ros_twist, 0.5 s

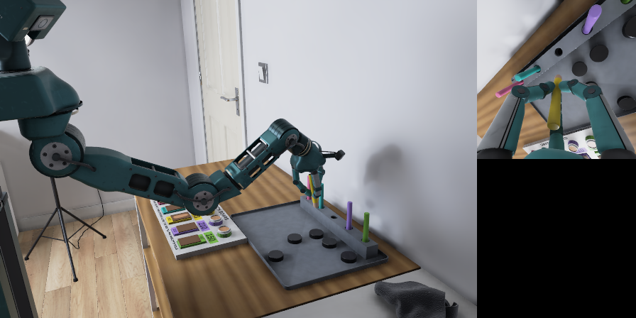R 732 26 128, 24 11 -97, -89 -36 -26, 7, tips 0 -11 152, 11 7 152, -9 5 152. Base. Camera 170 -941 618, 31 89 -32, 94 -34 -6

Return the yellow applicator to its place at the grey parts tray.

twist: {linear: {x: 0.081, y: -0.044, z: -0.035}, angular: {x: -0.01, y: 0.02, z: -0.23}}
gripper: {position: 0.011}
thumb: {thumb_x: 0.000, thumb_y: 0.000, thumb_z: 0.000}
index: {index_x: 0.000, index_y: 0.000, index_z: 0.000}
middle: {middle_x: 0.000, middle_y: 0.000, middle_z: 0.000}
cmd_vel: {linear: {x: 0.000, y: 0.000}, angular: {z: 0.000}}
